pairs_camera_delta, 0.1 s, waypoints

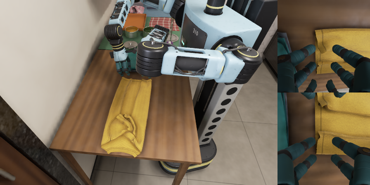R -71 -115 921, 21 77 60, -12 63 -77, 28, tips 18 -22 131, 19 22 131, -19 22 131, -19 -22 131. L 43 -105 908, -25 73 63, -9 63 -77, 28, tips 19 22 131, 19 -22 131, -19 -22 131, -19 21 131. Base. Camera 658, -2 -69 -72

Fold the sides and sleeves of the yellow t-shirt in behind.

R: position x=+1 y=+4 z=+5 grip=+1 thumb thumb_x=+0 thumb_y=+1 thumb_z=+0 index index_x=+0 index_y=+0 index_z=+0 middle middle_x=+0 middle_y=+0 middle_z=+0 ring ring_x=+0 ring_y=+0 ring_z=+0 | L: position x=+0 y=+5 z=+5 rotation rx=-0.1 ry=+0.4 rz=-0.1 grip=-1 index index_x=+0 index_y=+0 index_z=+0 middle middle_x=+0 middle_y=+1 middle_z=+0 ring ring_x=+0 ring_y=+0 ring_z=+0 | base forward=+0 left=+0 turn_left=+0.0
